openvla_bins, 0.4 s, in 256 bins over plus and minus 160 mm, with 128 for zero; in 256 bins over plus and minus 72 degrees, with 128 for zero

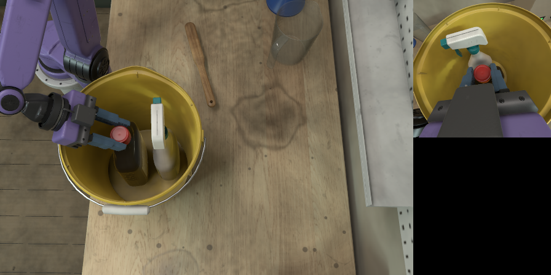R -175 -6 809, 74 29 61, -9 94 -33, 38. Camera 1001, 1 -32 -95

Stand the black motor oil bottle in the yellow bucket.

128 131 136 128 128 128 1
